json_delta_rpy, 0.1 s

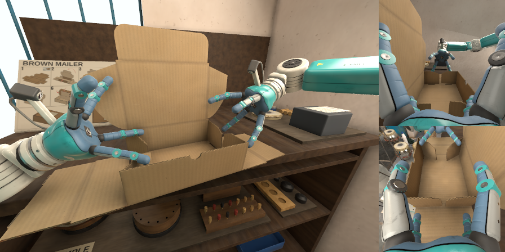R 489 -137 96, -23 83 -50, 78 -15 -61, 126, tips 0 -73 123, 72 0 123, 0 73 123, -73 0 123. L 421 83 137, 27 -90 35, -74 4 67, 126, tips 0 94 108, 94 0 110, 0 -93 112, -92 0 112. Base. Head -5 21. Camera 170 -8 204, 93 -7 -35, -8 -100 0

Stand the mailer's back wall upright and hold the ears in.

{"right": {"position": {"x": 0.4, "y": -1.8, "z": 2.6}}}
